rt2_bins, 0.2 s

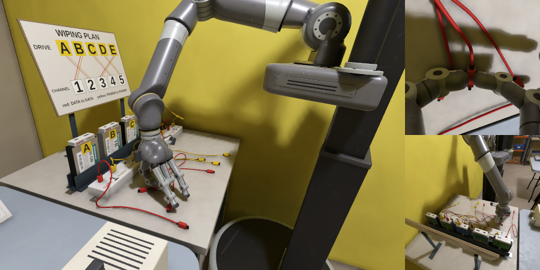R 362 381 21, -17 0 -99, -99 1 17, 4, tips 0 -17 157, 30 95 176, 0 10 160, -30 106 172. Base. Camera -53 755 454, 52 -76 -39, -80 -59 8

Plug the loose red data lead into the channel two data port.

0 121 132 127 129 133 180 255 128 128 128 128 128 128 128 128 128 128 128 128 128 128 128
